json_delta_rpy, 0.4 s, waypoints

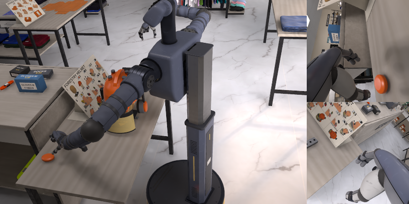R 509 -461 326, 0 1 -100, 76 64 1, 72, tips 15 3 125, 24 91 126, 6 90 125, -10 41 66, -21 39 60. L 508 493 90, 65 32 -69, -60 78 -20, 74, tips 15 -2 124, 24 -91 126, 6 -91 125, -10 -40 66, -21 -39 60. Base. Camera -659 1126 1163, 49 -65 -58, -83 -54 -9

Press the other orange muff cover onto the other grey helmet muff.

{"right": {"position": {"x": 0.3, "y": 0.1, "z": 0.3}, "grip": 0.75, "thumb": {"thumb_x": 0.2, "thumb_y": 0.3, "thumb_z": -0.4}, "index": {"index_x": 0.0, "index_y": -0.2, "index_z": 0.0}, "ring": {"ring_x": 0.0, "ring_y": 0.1, "ring_z": -0.5}, "little": {"little_x": 0.1, "little_y": 0.0, "little_z": -0.1}}, "left": {"position": {"x": 26.3, "y": 33.2, "z": -36.9}, "rotation": {"roll": 10.1, "pitch": -4.3, "yaw": -9.1}, "thumb": {"thumb_x": 0.1, "thumb_y": 0.1, "thumb_z": 0.0}, "index": {"index_x": 0.0, "index_y": -0.2, "index_z": 0.0}, "middle": {"middle_x": 0.0, "middle_y": 0.7, "middle_z": 0.2}, "ring": {"ring_x": 0.0, "ring_y": 0.0, "ring_z": 0.6}, "little": {"little_x": 0.3, "little_y": 0.2, "little_z": 0.3}}}
